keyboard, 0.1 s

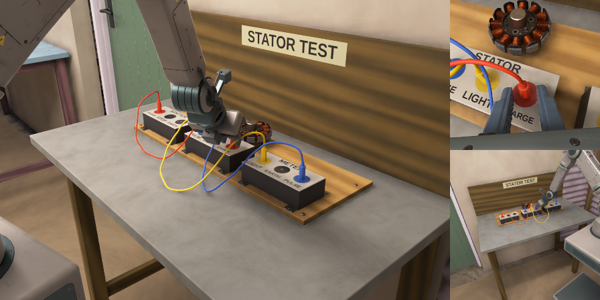R 3 410 933, 30 70 64, 90 0 -43, 26. Base. Camera 491, -1 43 91, 100 2 0

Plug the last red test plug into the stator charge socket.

> a2 r7 s5
